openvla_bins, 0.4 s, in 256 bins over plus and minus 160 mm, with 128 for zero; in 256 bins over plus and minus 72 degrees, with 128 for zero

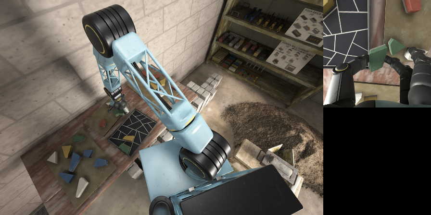R -312 25 1062, -5 49 87, -83 -50 24, 35, tips 0 -31 176, 30 94 176, 0 27 178, -30 95 176. Base. Camera 1024, 0 -52 -85

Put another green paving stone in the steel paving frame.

206 136 131 128 148 160 34 128 128 128 128 128 128 128 128 128 128 128 128 128 128 128
